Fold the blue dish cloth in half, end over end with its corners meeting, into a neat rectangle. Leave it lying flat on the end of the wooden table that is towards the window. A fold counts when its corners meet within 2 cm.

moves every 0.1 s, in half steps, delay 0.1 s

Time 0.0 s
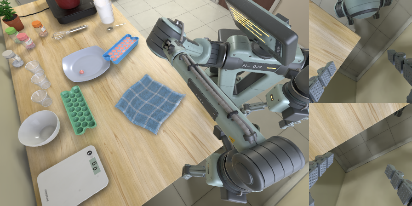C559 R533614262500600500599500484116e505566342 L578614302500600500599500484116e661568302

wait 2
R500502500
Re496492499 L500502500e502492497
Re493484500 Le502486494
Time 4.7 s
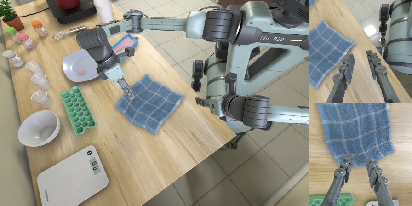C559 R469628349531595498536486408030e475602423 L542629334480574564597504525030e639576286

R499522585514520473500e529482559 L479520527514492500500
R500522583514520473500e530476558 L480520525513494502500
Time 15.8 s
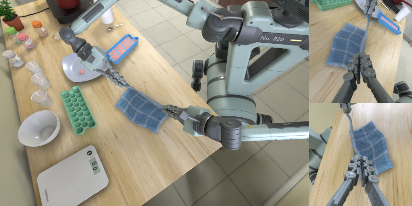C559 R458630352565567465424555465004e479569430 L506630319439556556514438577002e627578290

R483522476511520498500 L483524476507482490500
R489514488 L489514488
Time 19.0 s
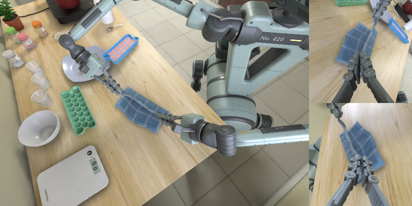C559 R455635348562569462422558478004e478570427 L503635315437557553503434575002e624580291

R482536490507512497500 L485534490505490493500
R482538490507510497500 L486536488503490495500
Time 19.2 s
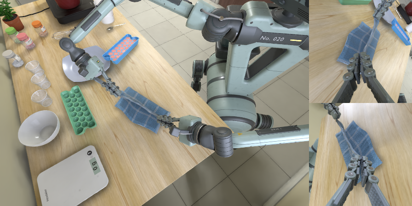C559 R453639347561569461421560483004e477571426 L501639314436557551498432574002e623581291

R486538488506508499500 L490538490502492497500
R491538489 L492538490
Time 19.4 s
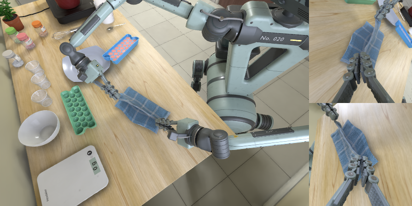C559 R452642346560569461422560486004e475572423 L500642313435557550496432573002e621584292

R493530493 L494530491500498497500
R496522495500500500516 L496522492500498497518
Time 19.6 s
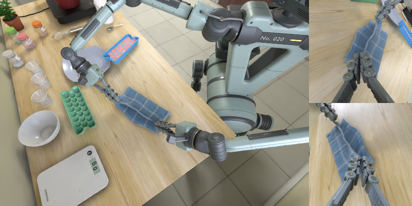C559 R451646345560570461421560486004e474573422 L500646312435558550495432573002e620587292

L498512496
R498502499 L501504498500500500500
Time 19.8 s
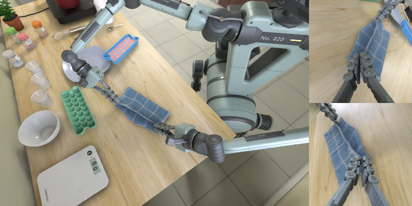C559 R451647345560569461422560486007e474574421 L499647312435558550495432573005e620587292

R500500500
hold
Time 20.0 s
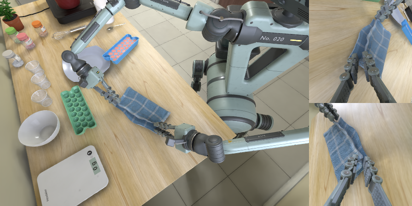C559 R451647345560569461421560486020e474574421 L500647312436558550495432573020e620588292

hold
R498500499500500500506 L500500500500500500506
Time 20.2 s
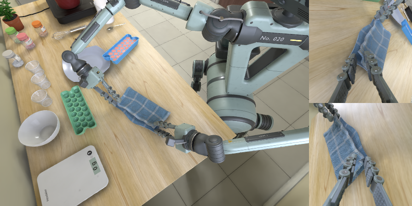C559 R451647345560570461421560486020e474574421 L500647312436558550495432573020e620587292

R495498497 L498498496
R492496494 L497496490
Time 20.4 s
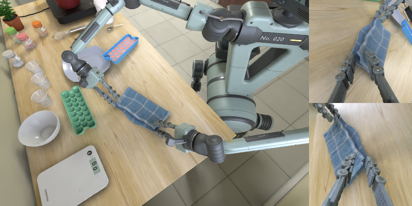C559 R450647344560570461421560486026e474574421 L499647311436558550495432573026e620588292

R486496492 L497496483
R478496490 L494494477
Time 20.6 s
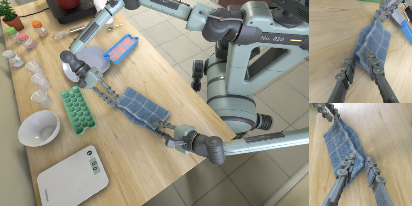C559 R449646344560570461421560486026e473575420 L499647310436558550495432573026e619588293

R475494487 L493492471
R473490486 L493490468
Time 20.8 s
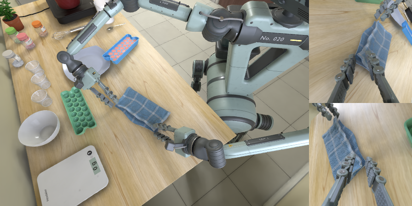C559 R446646342560569461422560486026e472577417 L498646306436558550495432573026e618588293

R470484487 L496484468
R469476488500500500524 L500476468500500500524
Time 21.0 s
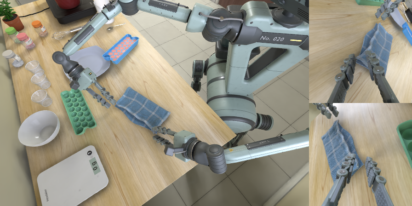C559 R443644341560569461421560486026e471578415 L498644303436558550495432573026e617589294

R472462495 L505462469
R473450500500502500540 L511450471500500500540
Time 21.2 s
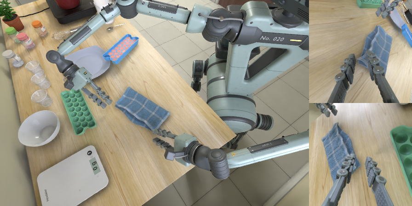C559 R439638340560569461422560486026e470580413 L499639299436558550495432573028e618587294

R477442506500502500540 L514442476500500500540
R480440508500500500540 L517440480500500500540e516460494
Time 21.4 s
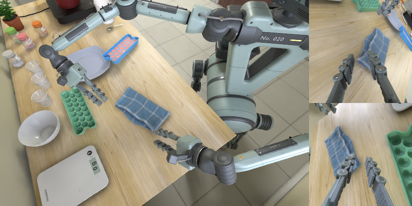C559 R437634340560569460421560487026e470580412 L500634297436558550495432573044e619584293

R483442510500500500540 L515442486500500500540e515460496
R487448508500500500540 L512448489500500500540e514466498
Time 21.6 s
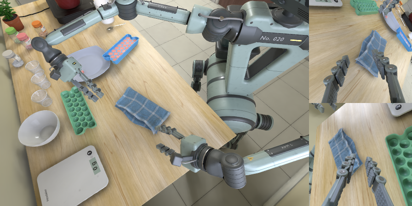C559 R435627341560570461421560487027e470580411 L502627295436558550495432573071e621579292

R491464506500500500540 L509462494500500500540
R495478504500500500540 L506476495500500500531
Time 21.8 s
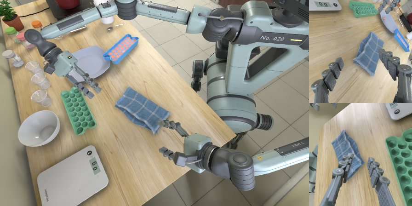C559 R434622342560570461421560487049e470580411 L503623294436558549495432573099e622576292

R497490500500500500540 L502488497
R498496499500500500540
